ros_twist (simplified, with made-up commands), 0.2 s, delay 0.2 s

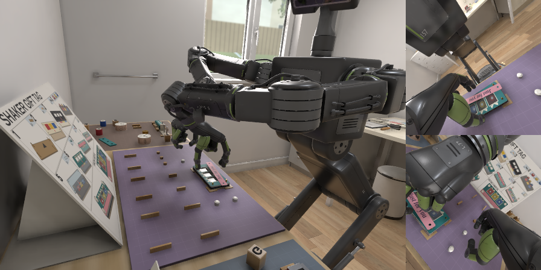R 422 -137 54, 0 -2 -100, 96 29 -1, 15, tips 17 26 107, 17 68 108, 6 44 74, -10 40 66, -21 39 60. L 393 3 54, 1 0 -100, 100 1 1, 65, tips 15 -7 125, 23 -87 126, 6 -86 125, -10 -40 66, -22 -39 59. Base. Camera 683 568 345, -40 -86 -31, -91 40 5

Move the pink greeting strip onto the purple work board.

right_twist: {linear: {x: -0.073, y: 0.232, z: -0.018}, angular: {x: -0.06, y: -0.03, z: -0.63}}
right_gripper: {position: 0.015}
right_thumb: {thumb_x: 0.000, thumb_y: 0.000, thumb_z: 0.000}
right_index: {index_x: 0.000, index_y: 0.000, index_z: 0.000}
right_middle: {middle_x: 0.000, middle_y: 0.000, middle_z: 0.000}
right_ring: {ring_x: 0.000, ring_y: 0.000, ring_z: 0.000}
right_little: {little_x: 0.000, little_y: 0.000, little_z: 0.000}
left_twist: {linear: {x: 0.011, y: 0.204, z: 0.007}, angular: {x: 0.00, y: 0.00, z: 0.00}}
left_gripper: {position: 0.065}
left_thumb: {thumb_x: 0.000, thumb_y: 0.000, thumb_z: 0.000}
left_index: {index_x: 0.000, index_y: 0.000, index_z: 0.000}
left_middle: {middle_x: 0.000, middle_y: 0.000, middle_z: 0.000}
left_ring: {ring_x: 0.000, ring_y: 0.000, ring_z: 0.000}
left_little: {little_x: 0.000, little_y: 0.000, little_z: 0.000}
cmd_vel: {linear: {x: 0.000, y: 0.000}, angular: {z: 0.00}}
